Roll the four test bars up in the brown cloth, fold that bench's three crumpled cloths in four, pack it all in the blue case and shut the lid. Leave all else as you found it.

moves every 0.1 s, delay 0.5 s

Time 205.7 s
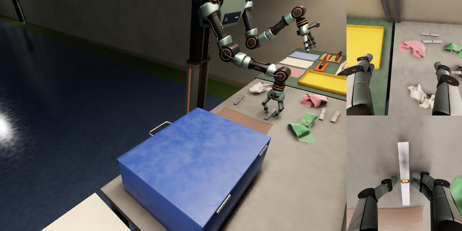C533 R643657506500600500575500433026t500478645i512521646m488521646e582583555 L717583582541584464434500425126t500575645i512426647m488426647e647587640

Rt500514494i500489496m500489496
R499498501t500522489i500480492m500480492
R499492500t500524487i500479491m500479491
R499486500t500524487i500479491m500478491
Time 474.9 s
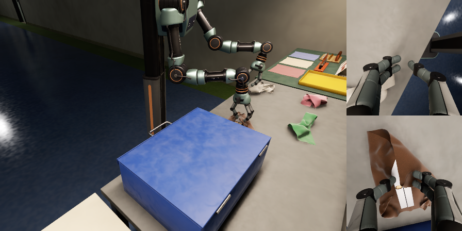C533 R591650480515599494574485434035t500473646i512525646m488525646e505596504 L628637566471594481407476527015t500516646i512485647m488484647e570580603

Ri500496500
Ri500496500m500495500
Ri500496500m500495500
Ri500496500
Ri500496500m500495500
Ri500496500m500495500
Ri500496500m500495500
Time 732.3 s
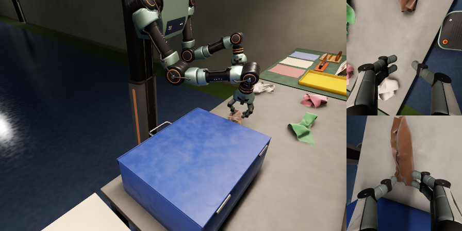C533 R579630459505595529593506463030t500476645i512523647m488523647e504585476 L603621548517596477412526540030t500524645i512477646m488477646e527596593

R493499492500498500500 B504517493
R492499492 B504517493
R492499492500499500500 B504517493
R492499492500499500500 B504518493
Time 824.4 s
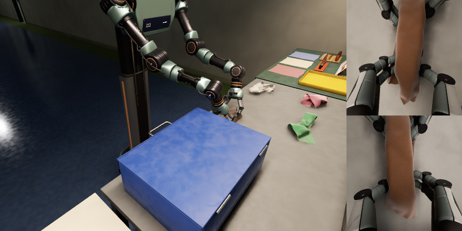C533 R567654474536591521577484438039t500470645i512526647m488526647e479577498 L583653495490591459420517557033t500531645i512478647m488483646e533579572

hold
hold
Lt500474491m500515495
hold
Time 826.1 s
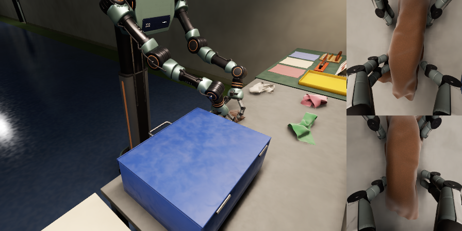C533 R566655475532592524578489438072t500455645i512544647m488544646e481575496 L582654495487592462419512558073t500545645i512456646m488453645e536577571

Lm500513501
Lm500513501
R499499501 Lm500511501
Lm500510500
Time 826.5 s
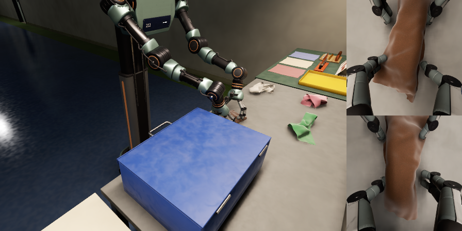C533 R567655475532592524578489438070t500456645i512543646m488543646e481575496 L582655495486592462419511558078t500545645i512457646m488442645e536576571

Lm500507500
Lm500505500
hold
Lm500501500
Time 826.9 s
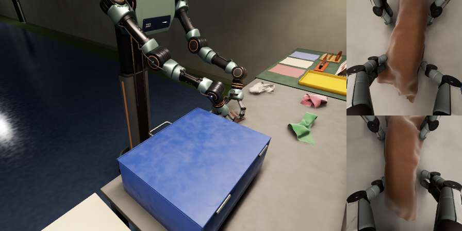C533 R566655475532592524578489438070t500456645i512543646m488543646e481575496 L582655495486592462419511558072t500545645i512457646m488454646e536576571

hold
Lm500499500
Lm500498500
Lm500497500
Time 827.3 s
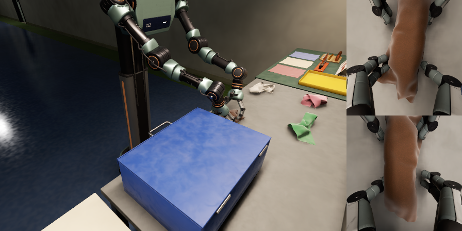C533 R566655475532592524578489438070t500456645i512543646m488543646e481575496 L582655495486592462419511558069t500545645i512457646m488461647e536576571

Lm500497500
hold
Lm500498500
hold
hold
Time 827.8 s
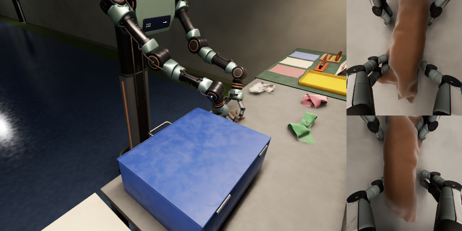C533 R566655475532592524578489438070t500456645i512543646m488543646e481575496 L582655495486592462419511558070t500545645i512457646m488459647e536576571

hold
hold
hold
hold
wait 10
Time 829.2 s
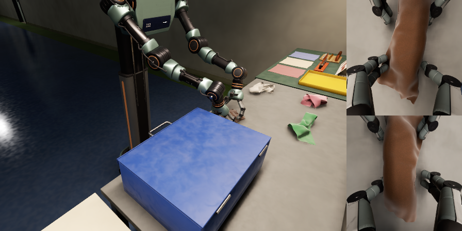C533 R566655475532592524578489438070t500456645i512543646m488543646e481575496 L582655495486592462419511558070t500545645i512457646m488457647e536576570

hold
hold
hold
hold
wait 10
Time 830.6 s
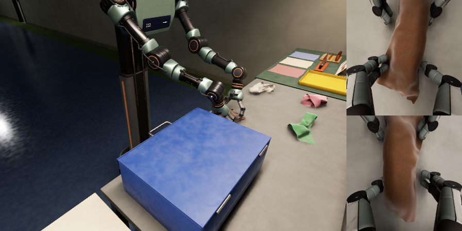C533 R566655475532592524578489438070t500456645i512543646m488543646e481575496 L582655495486592462419511558070t500545645i512457646m488457647e536576570

R498494501t500496500i500504500m500504500 L499494501t500504500i500496500m500496500
R498489502t500493500i500507500m500507500 L499489501t500507500i500493500m500492500
R498486502i500507500m500507500 L498486502i500493500m500493500
R497485502 L499485503
R498482501 L501483504
R499481501 L504480506
R500479501 L505478508
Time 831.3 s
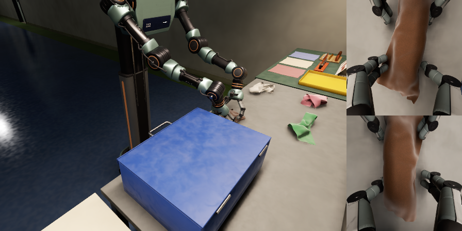C533 R566654475532592524578489438073t500454645i512545646m488545647e480576497 L582654495486592462419511558074t500546645i512455646m488455647e535577571

R500477500 L505477509
R500476500 L505477509
R500479500 L505478508
R499486500 L502486505
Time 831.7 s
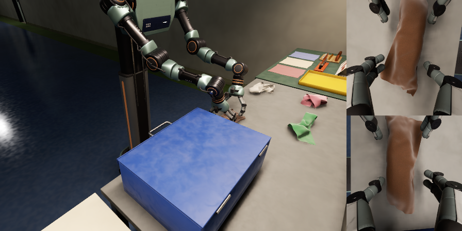C533 R566648475532592524578488438084t500449645i512550646m488550647e478578500 L583648496486592462419511558084t500551645i512450646m488450647e534579573

L500494502
hold
L499499500
hold
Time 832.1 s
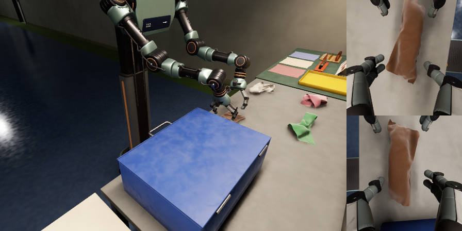C533 R566639475532592524578488438084t500449645i512550646m488550646e478578501 L585639500486592462419511558084t500552645i512450646m488450647e534580575

hold
L499499500
hold
hold
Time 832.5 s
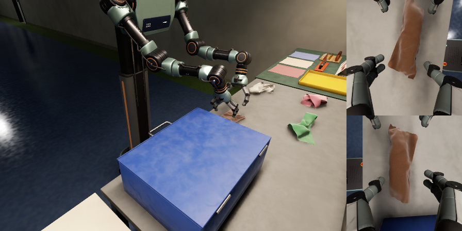C533 R566636475532592524578489438084t500449645i512550646m488550646e478578501 L586636501486592463419511558084t500552645i512450646m488450647e534580575

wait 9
B500503500
B501509499
L500499501 B502517499
B503525499
B504533498
B505540497
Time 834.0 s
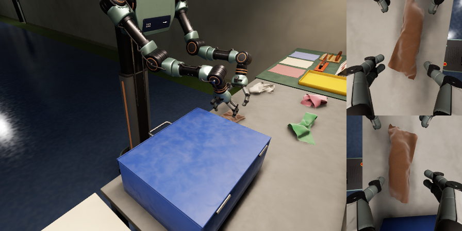C533 R566636475532592524578489438084t500449645i512550646m488550646e479578501 L586637500486592462419511558084t500552645i512450646m488450647e534580575

B505546497
B505552497
B506557497
B507563497
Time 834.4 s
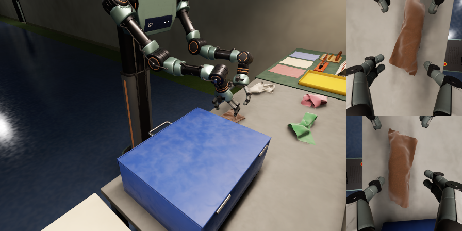C533 R571637480533591524578489438084t500449645i512550646m488550646e485578508 L591637505486592463419511558084t500552645i512450646m488450647e541580582

B508565496
B508569496
B509571496
B509575496
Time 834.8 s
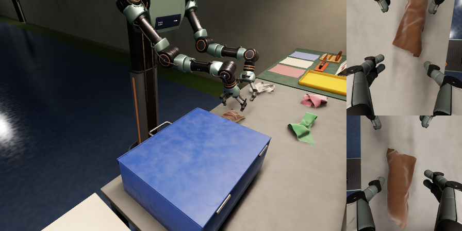C533 R585636494533591524577489437084t500449645i512550646m488550646e499578523 L604637519485592463420511559084t500552645i512450646m488450647e556580597

B509575495
B508573496
B508572496
B508571496
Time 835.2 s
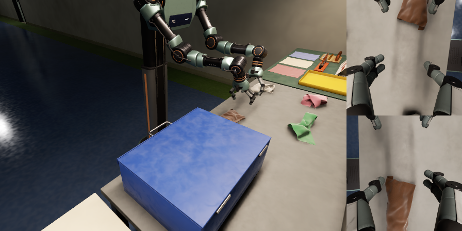C533 R603637512533592523576489437084t500449645i512550646m488550646e519578543 L624637537485592463421511560084t500552645i512450646m488450647e576580616

B508568496
B507565496
B507561496
B506555497
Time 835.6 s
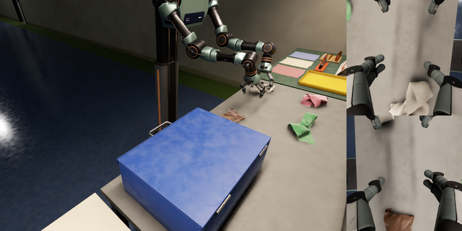C533 R625636533533592523576489436084t500449645i512550646m488550646e540578565 L645637558484592463421511561084t500552645i512450646m488450647e598580637

B506549497
B505542497
B504535498
B503528499
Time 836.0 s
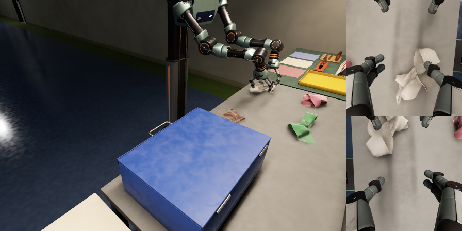C533 R644637552533592522575489435084t500449645i512550646m488550646e559578584 L664637576484592463422511562084t500552645i512450646m488450647e618580655

B502521499
B502513499
B501506499
hold
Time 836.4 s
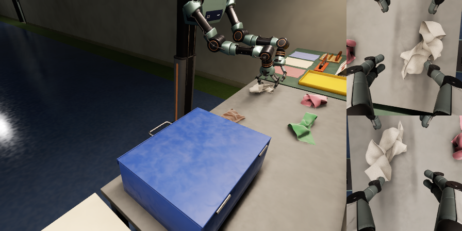C533 R658636565533592522574489434084t500449645i512550646m488550646e572578596 L679637589483591463423511562084t500552645i512450646m488450647e631580667

hold
hold
hold
hold
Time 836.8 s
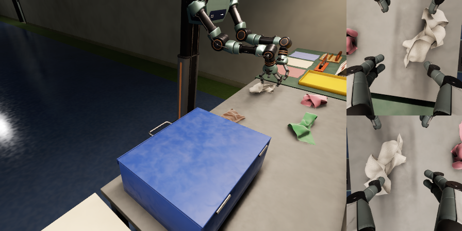C533 R663636570533592522574489434084t500449645i512550646m488550646e576578601 L684637594483591463423511563084t500552645i512450646m488450647e636580671

R484493496504499499500t500507500i500495500m500496500 L497493512498501504500t500493500i500505500m500504500
R467487491509499498500t500514500i500488500m500488500 L494487522496501508500t500486500i500513500m500512500
R457484488511499497500i500488500m500488500 L492484528496502510500
R458484489511498497500t500508500i500488500m500488500 L491483527496502510500i500512500m500512500
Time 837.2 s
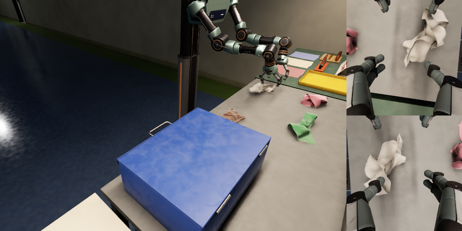C533 R662637569534592522574489434084t500449645i512550646m488550646e576578601 L683637593484592463423511563084t500552645i512450646m488450647e636580671

R459484488511498498500i500495500m500495500 L493484527496502511500i500505500m500505500
R464486489510499498500t500504500i500495500m500495500 L494487525496502510500t500496500i500505500m500505500
R477491493507499499500i500498500m500498500 L497491516t500498500i500502500m500502500
Rt500512498i500491499m500491499 L498496507499501503500t500490499i500508499m500508499
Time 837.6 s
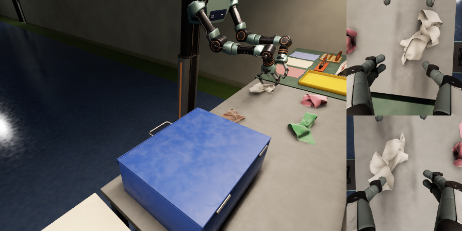C533 R654633567535589529574493434069t500458645i512543646m488544647e568583597 L682633599477589460423508563069t500543645i512457646m488456647e637583678

Rt500503500i500498500m500497500 Lt500497500i500502500m500503500
R500499501t500510498i500492499m500492499 Lt500489498i500508499m500509499
Rt500495501i500502501m500502501 Lt500503500i500498500m500498500
hold
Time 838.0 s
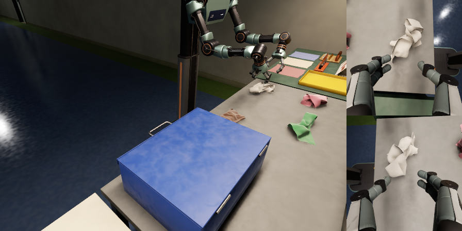C533 R638627562537583542575499434055t500464645i512535646m488536647e557586590 L679627610464582456424501565055t500537645i512465646m488464647e639586686

Lt500506501i500496501 B504500500
Ri500502500m500502500 B515500499
B528501498
R503502498500500500500 B537501497
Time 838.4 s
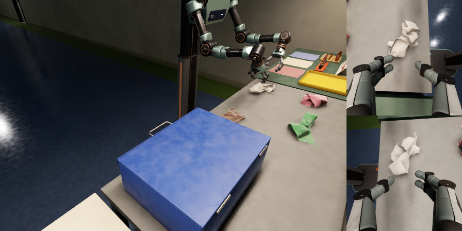C533 R638627562537582544576500435040t500472644i512529646m488529646e557586590 L679627610462582456424500565041t500529644i512471646m488471646e640586686

R504502497 B535501497
B525501498
hold
hold
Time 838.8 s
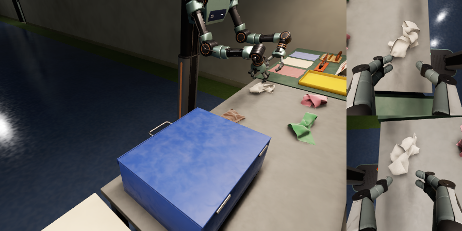C533 R639626561537582543576500435050t500466645i512532647m488533647e561585586 L681626608463582456424501566050t500534645i512467647m488467646e644585682

hold
R497498502
hold
hold
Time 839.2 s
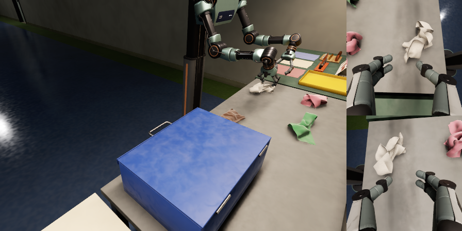C533 R652628550537582544575501434050t500466645i512533647m488533647e569586580 L693628597461582457425499566050t500534645i512467647m488467646e652586675

hold
hold
hold
hold
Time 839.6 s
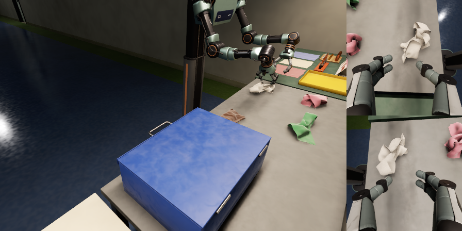C533 R648626553538582543575499434050t500466645i512533647m488533647e568586580 L689626600462582456425501566050t500534645i512467647m488467646e652586676

R500500507502500498500 L500512503496500503500t500498500i500503500m500502500
R501502513503500497500 L502525505493500506500t500495500i500505500m500504500
R501502517504500497500 L502532508491500508500
R501501518504500496500 L502530508491500508500t500498500i500502500m500502500
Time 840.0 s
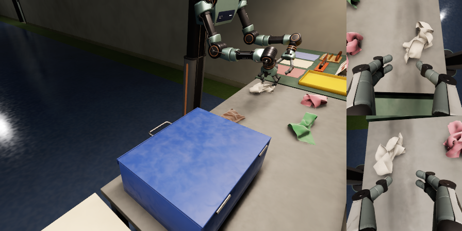C533 R650627551537582543575500434050t500466645i512533647m488533647e568586580 L691627599462582457425500566050t500534645i512467647m488467646e652586676

R499501518504500496500 L501530509491500508500t500491498i500508498m500507499
R499501516504500496500 L501527508491499507500t500498500i500502500m500501500
R499500510 L499517505t500493499i500506499m500505500
Lt500503501i500497501m500499501
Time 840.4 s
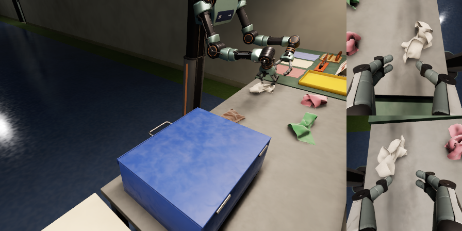C533 R649627555540580545575500434050t500466645i512533647m488533647e567587582 L691634600457577452425500566045t500531645i512470647m488469646e654586679

R499499501 L499499500500500500500t500503501
hold
hold
L499499501
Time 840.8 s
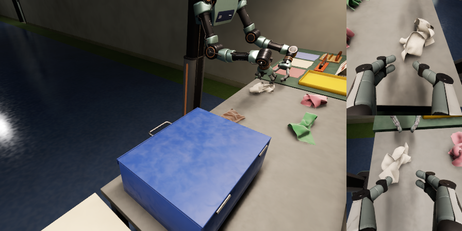C533 R650628562544575550575500434050t500466645i512533647m488533647e564589586 L692646603450564443425500566035t500526645i512475646m488473646e659584680

hold
hold
R500499501
hold
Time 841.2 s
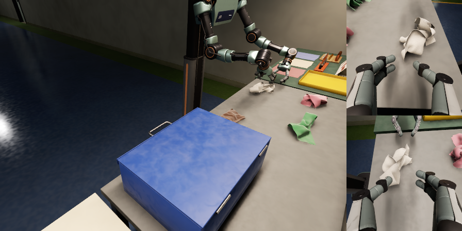C533 R650628562544575550575500434050t500466645i512533647m488533647e564589586 L692646603450564442425500566039t500528646i512472647m488473647e659584680

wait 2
R499499500 L493503495504500496500t500497499i500502499m500502499
L488508489507500493500t500489497i500509498m500509498
L486509487508500493500t500497499i500502499m500502499
L488508489507500494500t500489497i500509498m500509498
L491509492504500496500t500502502i500500501m500499501
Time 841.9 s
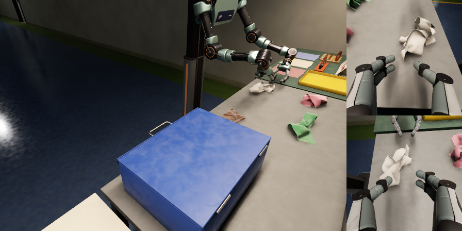C533 R650628562544575550575500434050t500466645i512533647m488533647e565589586 L692646603450564442425500566039t500529646i512472647m488473647e659584680

L492509493t500496500i500503500m500504500
L494509494t500505502i500497501m500497501
L494508495i500498501m500498501
L496504497
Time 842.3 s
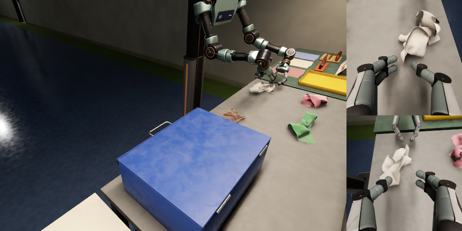C533 R650628562544575550575500434050t500466645i512533647m488533647e565589586 L687650599456574449425500566027t500522644i512478645m488478645e653585676

hold
hold
hold
hold
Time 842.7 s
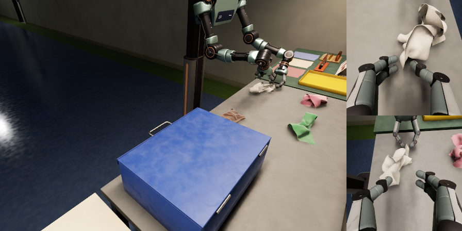C533 R650628562544575550575500434050t500466645i512533647m488533647e565589586 L685655596457575450425500566027t500522645i512478646m488478646e652585673

hold
L500499501
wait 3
Lt500495500i500505500m500505500
hold
Lt500495500i500505500m500505500
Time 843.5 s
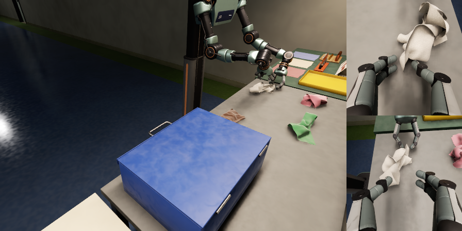C533 R650628562544575550575500434050t500466645i512533647m488533647e565589586 L685655595457575450425500566029t500524645i512477647m488477647e652585673

Lt500495500i500505500m500505500
Lt500495500i500505500m500505500
Lt500495500i500505500m500505500
Lt500495500i500505500m500505500
Lt500495500i500505500m500505500
Lt500495500i500505500m500505500
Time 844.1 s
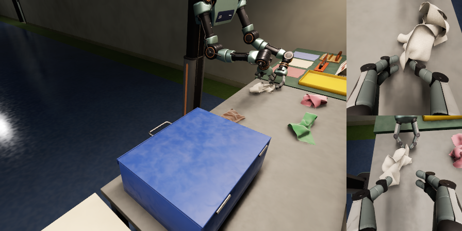C533 R650628562544575550575500434050t500466645i512533647m488533647e565589586 L685655595457575450425500566020t500519645i512482647m488482647e652585673

Lt500495500i500505500m500506500
Lt500495500i500505500m500506500
Lt500495500i500506500m500506500
Lt500495500i500506500m500506500
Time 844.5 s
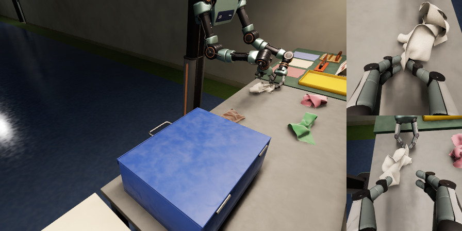C533 R650628562544575550575500434050t500466645i512533647m488533647e565589586 L685655595457575450425500566008t500513645i512487647m488487647e652585673

Lt500494499i500507499m500507499
Lt500492497i500507497m500508497
Lt500480489i500516491m500517491
Lt500470481i500525486m500525486
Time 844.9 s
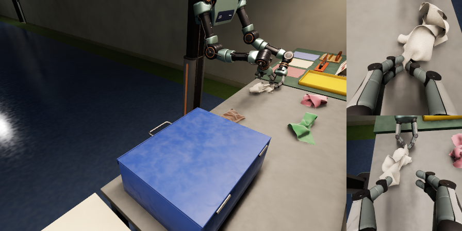C533 R650628562544575550575500434050t500466645i512533647m488533647e565589586 L685655595457575450425500566000t500508646i512492647m488493647e652585673

Lt500468478i500526485m500527484
hold
Lt500471480m500522486
hold
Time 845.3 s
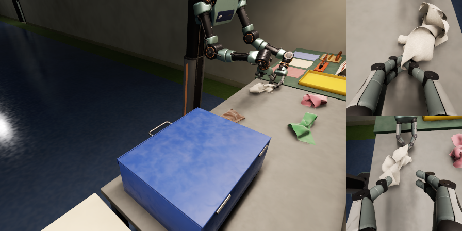C533 R650628562544575550575500434050t500466645i512533647m488533647e565589586 L685655595457575450425500566000t500507647i512495648m488495648e652585673

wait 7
L499492501
L498484500499500501500
L498481500498500502500
L498481500498500502500
L498482500498500502500
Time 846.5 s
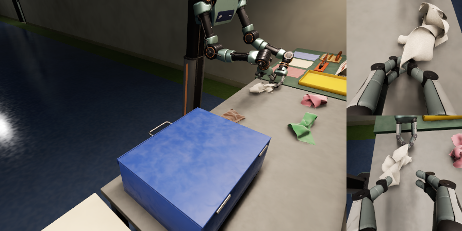C533 R650628562544575550575500434050t500466645i512533647m488533647e565589586 L685655595457575450425500566000t500503645i512496647m488500646e652585673

L498482499
L499488500499500501500
hold
L499499501
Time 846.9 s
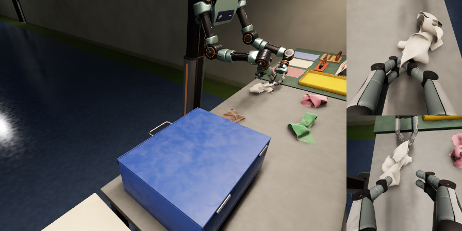C533 R650628562544575550575500434050t500466645i512533647m488533647e565589586 L684648595455574449425500566000t500503645i512496647m488500646e651586675

hold
hold
hold
R498499500501500499500 L498496500
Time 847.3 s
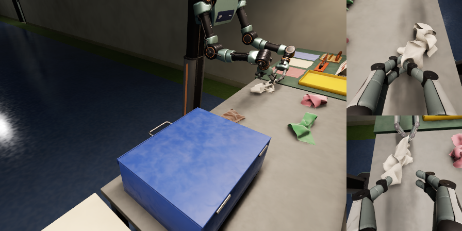C533 R650628562544575550575500434050t500466645i512533647m488533647e565589586 L684644595454572448425500566000t500503645i512496647m488500646e650587676

R494495496504500497500 L494484498498500501500
R489491492506500495500 L488471496497500503500
R486488489507500493500 L485464495496500503500
R486488489508500493500 L484462495496500503500
R487488490508500493500 L486464496496500504500
R489488491508500493500 L488463496496501504500
R490488492508500493500 L490462497496501504500
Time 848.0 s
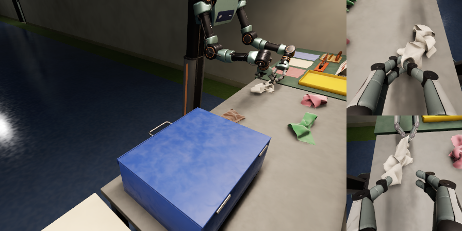C533 R649627561546572553575500434050t500466645i512533647m488533647e562589583 L683640594454571447425500566000t500503645i512496647m488500646e649588677

R491489494508500493500 L491462497496500504500
R491489494509500492500 L492461498496500504500
R492489495509500492500 L493461499496500504500
R493489495508500492500 L494460499495500504500
